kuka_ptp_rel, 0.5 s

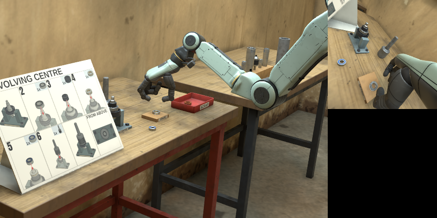R joints 21 27 89 23 -85 -36, 699 -132 877, 1 -1 -100, 94 33 1, 24, tips 22 27 129, 22 86 131, 8 53 89, -13 48 80. Torso joints 626. Camera 74 1704 1500, 29 -90 -32, -94 -33 7

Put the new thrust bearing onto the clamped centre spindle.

PTP_REL {A1 -0.07, A2 -0.95, A3 -0.19, A4 0.24, A5 1.50, A6 0.68}
GRIP(23.3)
